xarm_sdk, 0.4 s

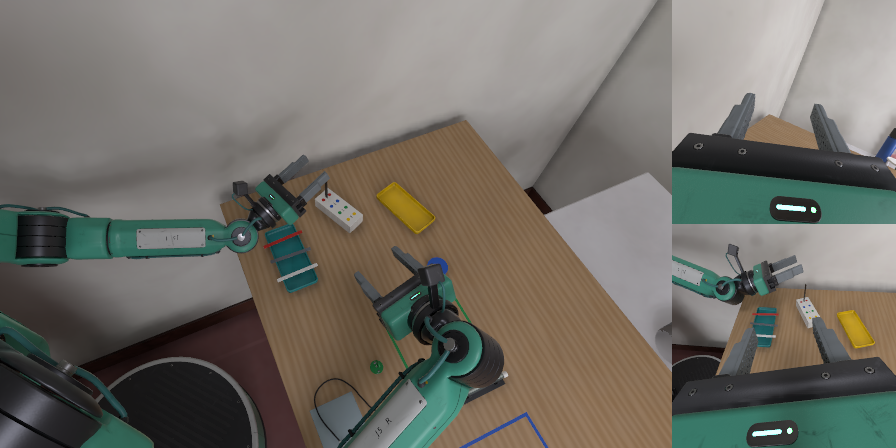R 468 -436 283, 51 75 -42, 85 -51 13, 65. L 667 -204 185, 89 -37 25, -42 -89 19, 66. Camera 167 -498 919, 46 22 -86, 43 -90 0
right.set_servo_cartesian([468.5, -435.6, 282.9, 162.6, -63.6, 74.9])
right.set_gripper_position(502)
left.set_servo_cartesian([666.9, -204.2, 185.2, 36.9, -71.6, 119.2])
left.set_gripper_position(510)

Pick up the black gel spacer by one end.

right.set_servo_cartesian([477.9, -425.4, 282.4, 159.4, -62.1, 79.8])
right.set_gripper_position(471)
left.set_servo_cartesian([673.1, -205.7, 169.6, 43.3, -75.1, 116.2])
left.set_gripper_position(471)
